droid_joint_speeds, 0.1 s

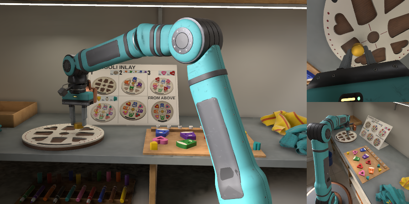R joints -72 17 88 0 75 62, 300 723 65, 0 -1 -100, -17 98 -1, 36. Camera -779 -64 404, 90 39 -19, 40 -92 2

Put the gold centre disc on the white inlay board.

[-0.07, 0.11, -0.14, 0.00, 0.04, 0.07, 1.00]
